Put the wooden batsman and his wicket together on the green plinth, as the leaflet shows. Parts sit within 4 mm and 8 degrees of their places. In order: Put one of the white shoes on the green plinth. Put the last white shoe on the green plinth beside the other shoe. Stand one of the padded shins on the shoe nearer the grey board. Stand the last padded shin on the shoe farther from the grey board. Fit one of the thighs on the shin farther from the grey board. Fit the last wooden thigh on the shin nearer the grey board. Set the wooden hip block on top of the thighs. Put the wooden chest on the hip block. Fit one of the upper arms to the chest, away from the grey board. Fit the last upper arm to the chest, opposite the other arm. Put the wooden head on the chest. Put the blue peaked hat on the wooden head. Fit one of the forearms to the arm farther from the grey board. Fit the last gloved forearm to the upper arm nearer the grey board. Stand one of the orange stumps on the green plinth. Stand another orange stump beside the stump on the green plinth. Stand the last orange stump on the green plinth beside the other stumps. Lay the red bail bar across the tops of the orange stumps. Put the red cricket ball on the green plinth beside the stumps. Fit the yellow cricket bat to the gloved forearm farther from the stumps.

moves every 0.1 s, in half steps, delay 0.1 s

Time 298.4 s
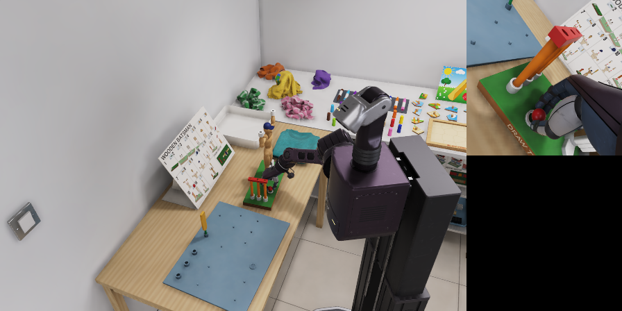C540 R520826579500600500400500508016t513524605i520553605m506552605r491535550l482534545e583751536

R499506496
hold
hold
hold
hold
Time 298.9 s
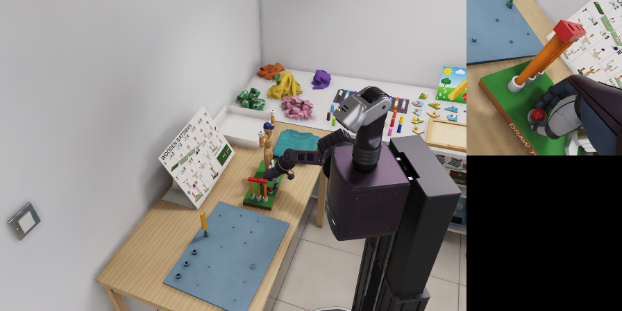C540 R520827579500600500400500508016t513524605i520553605m506552605r491535550l482534545e582752536

hold
hold
R501498497
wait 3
Rt501504499i500498500m500498500
Rt501500500i500499500m500499500
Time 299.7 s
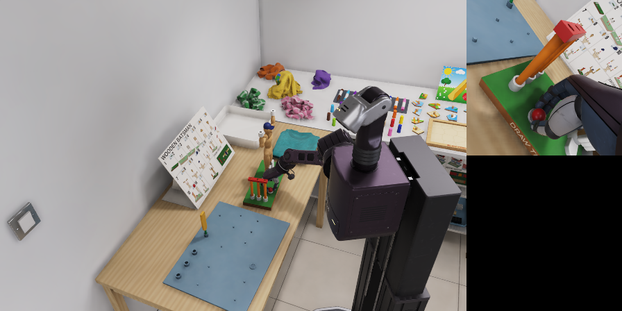C540 R520827579500600500400500508016t513524605i520553605m506553606r491535550l482534545e583752536

Rt500498500i500502500m500502500
Rt500496500i500504500m500504500
Rt500493499i500508499m500509499r500500501l500500501
Rt500495500r500500503
Rt500498500m500504500
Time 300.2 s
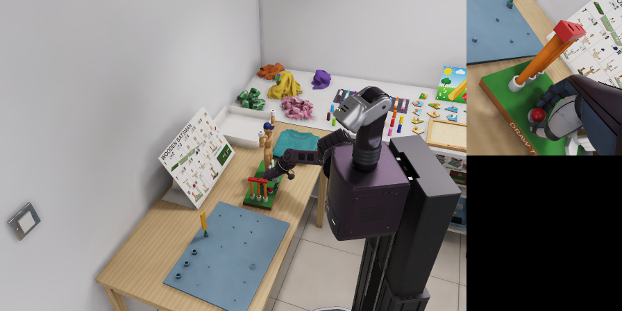C540 R520827579500600500400500508028t513518605i520558605m506559605r491534550l482534546e583752536

Ri500501500r500501503l500500501
R497488499r500500502l500500501
R499468498l500500501
R502444493r500500501l500500501
R506424485r500500501l500500501
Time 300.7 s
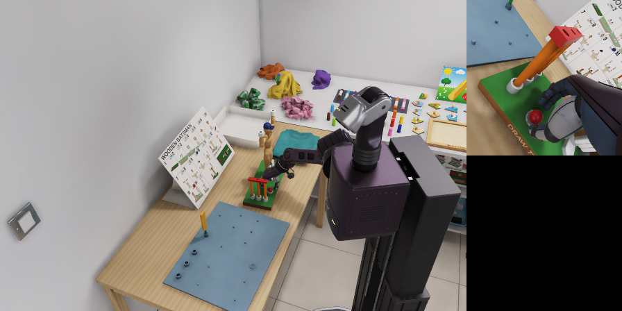C540 R520823578500600500400500508031t513517605i520561605m506561606r491534554l481534547e587749537

R507406477500504500500t500503499m500498499r500499501l501499503
R506396468500508500500t500507499i499498500m499496499r500499500l501499501
R501392464500508500500t500502499i499500500m500499499r500499501l501499502
R495390460498508501500t500505499i499498500m500498499r500500499l501500500e544468498
R487390454498510501500t500500501i500497500m500498500r500500501l500500501e530492488
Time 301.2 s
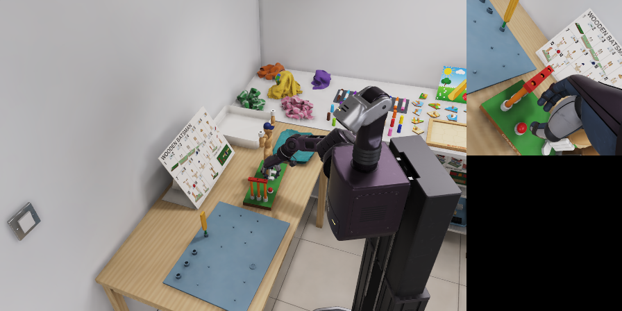C540 R521798572500600501401500512025t513522604i520560605m505559605r491534555l482533549e601737539

R479394450500510500500t500501500i500499500m500499500r500501500e513516481
R472398448500510500500t500503500i500499500m500498500r500500498l500500498e495514491
R463402447500510500500t500501500m500500501r501500500l501500500
R454406444500510500500t500504499i500498500m500498500r500500499l500500499e475480532
R446414440497510499500t500499500i501500500m500500501r500500501l500500501e460474545
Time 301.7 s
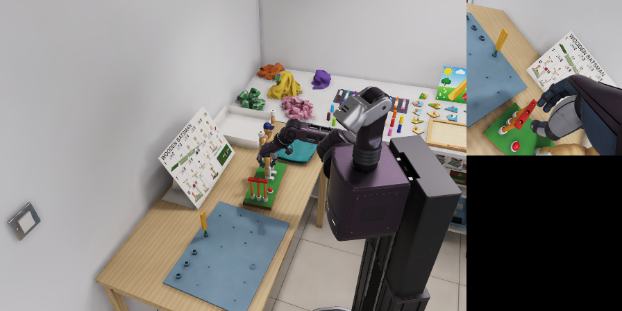C540 R516774561499600501402499520020t513524604i519558605m505557605r492534554l482533549e602738537

R439420436497510499500t500498500i500499500l500500501e445462556
R432428436500510500500r500500501e433446564
R423436433500508500500t500498501e415434568
R417448435500508500500e402418566
R411458435498510501500e386410557
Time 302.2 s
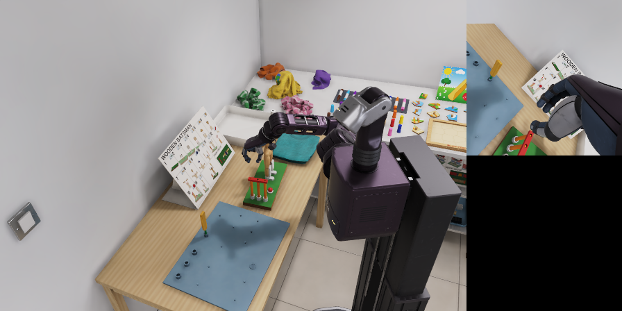C540 R499753544500600501404500529022t513522604i519557605m505557606r492534555l482533550e582723555

R405468435498510501500e371402543
R400480438498510501500
R395492444500510500500
R396508452500510500500
R394524461501510502500
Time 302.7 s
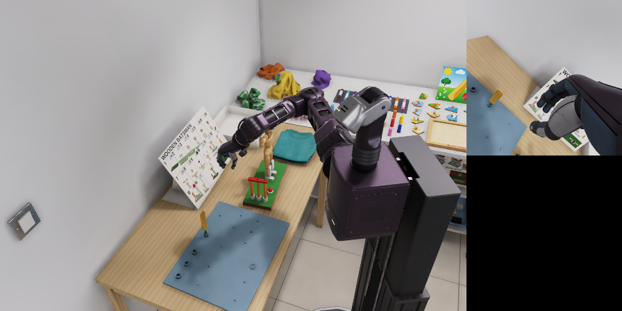C540 R474748529501600500407501537022t513522605i519556605m505557606r492534555l482533550e547693559

R400540470499510503500e369412442
R412552481499508503500e383438433
R428554492499506503500e403462435
R448550500499504503500e428484448
R468536504e458496468
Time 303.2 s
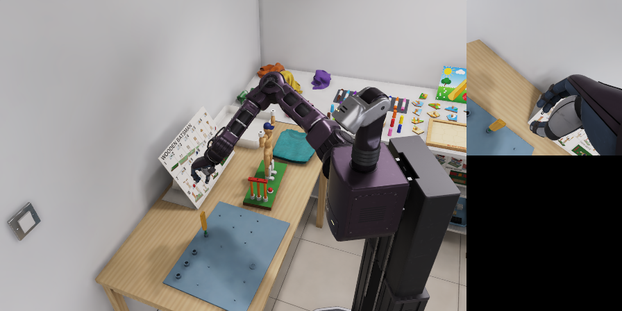C540 R452760523500600500410500544022t513522605i519556605m505557606r492534555l482533550e519678544

R487518504e484504489
hold
hold
R504498499500502500500
hold
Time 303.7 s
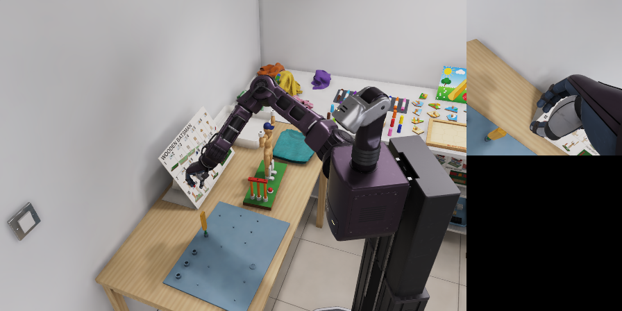C540 R449763524500600500410500544022t513522605i519556605m505557606r492534555l482533550e517678542

hold
hold
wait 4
R504502499
R504512499e503514501
R502528499e503530501
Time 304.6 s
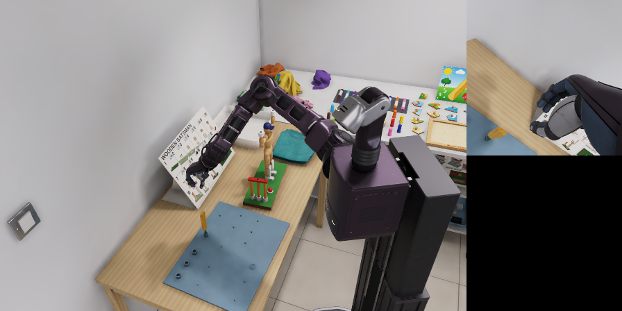C540 R449764525500600500411500545022t513522605i519556605m505557606r492534555l482533550e517679542

R501542497e500544500
R499552498e498550501
R501552497e497550499
R501550497e498550501
R501540497e501542502
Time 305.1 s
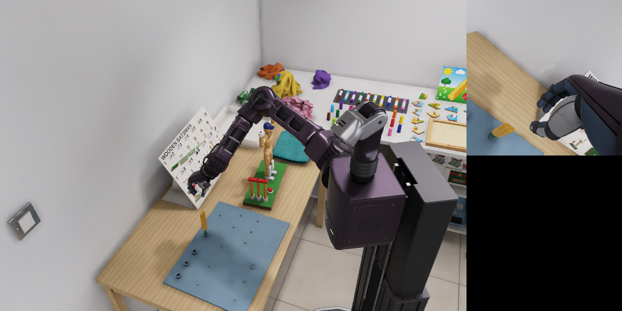C540 R449777524500600500411500545022t513522605i519556605m505557606r492534555l482533550e516691542

R502534499e501538502
R502532499e503534501
R501538497e500540500
R501538497e500540500
R501536497e503538501
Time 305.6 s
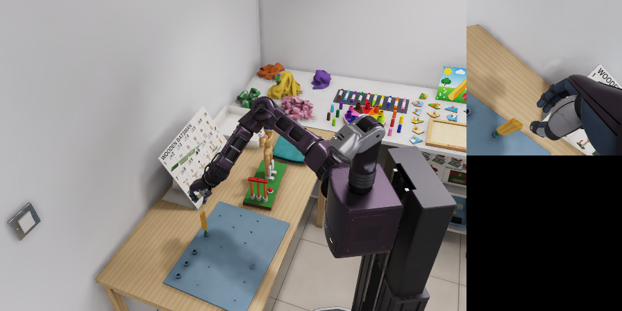C540 R449787524500600500411500545022t513522605i519556605m505557606r492534555l482533550e516701542

R501536497e503540501
R501532497e505538503
R502522499e505528503
hold
hold
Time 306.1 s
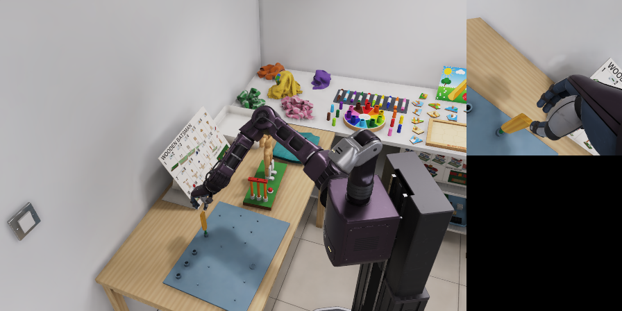C540 R449793525500600500411500545022t513522605i519556605m505557606r492534555l482533550e517708542

R501498497
hold
hold
R501514491e489502491
R501528485501498502500e479500482
R502536487
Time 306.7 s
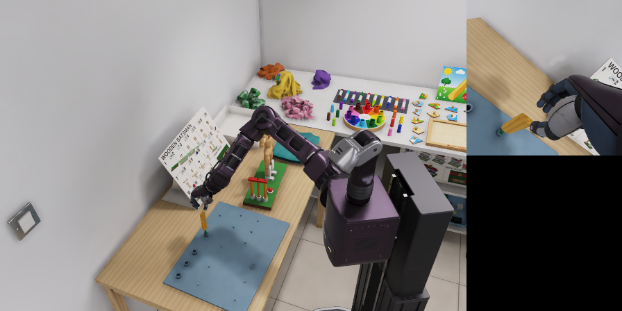C540 R449795524500600500411500545022t513522605i519556605m505557606r492534555l482533550e515708540

R501536491e480512485
R503532497e484512489
R501526497t500505500i500496501m500495500e486510490
R501518497e489508491
R501512497i500496500e495508497
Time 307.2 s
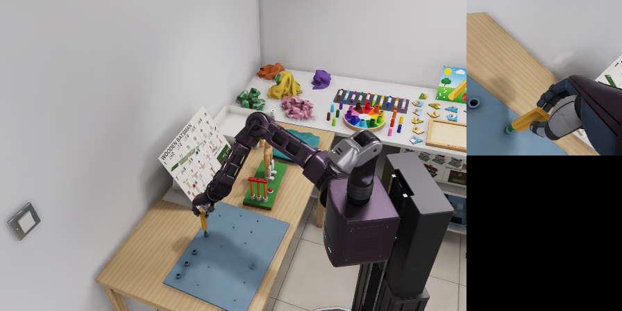C540 R449803522499600500410499544018t513524605i520555606m505554606r492534555l482533550e510711537

Rt500506499i500497499m500496499
R502500499t500501500m500499500
Rt500499500
Rt500504500i500496500m500495500
hold
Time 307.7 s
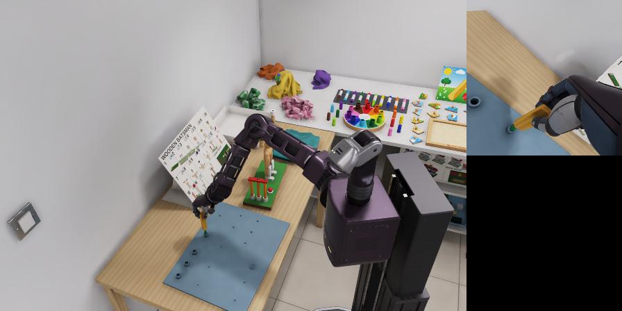C540 R449804522499600500410499544010t513528605i519551605m505551606r492534555l482533550e510712537

Ri500496500m500494499
Rt500503499i500499500m500498499
Rt501510496i499497498m499495497r500500499l500500499
Rt501517493i499494497m499493496r500500497l500500498
Rt502519493i499492497m499491496l501500498
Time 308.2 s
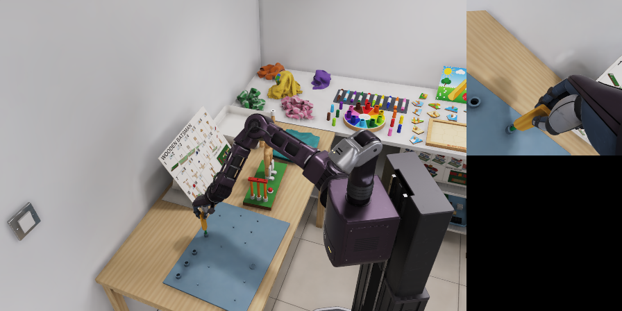C540 R449804522499600500410499544005t513531604i519549605m505547605r492534554l482533549e510712537

Rt501517493l501500498
Rr500500498l501501498
Rm500491495r500500498
Ri498492497r500500498l500500498
hold
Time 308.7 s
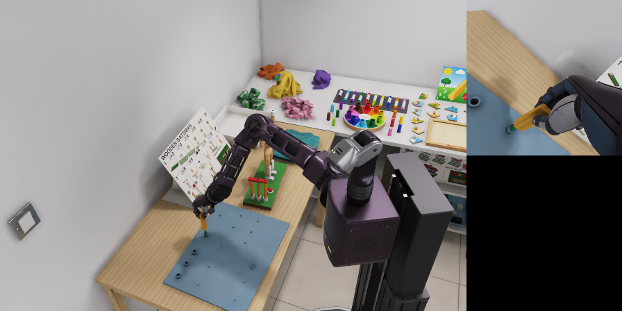C540 R449804522499600500410499544004t513531604i520548605m506547605r492534551l483533546e510712537

R501494497r500500498l500500498
R501486497e499486498
R501474497e499474498
R501464497m498492496r500501498l500501499e500466500
R504456499e503460501
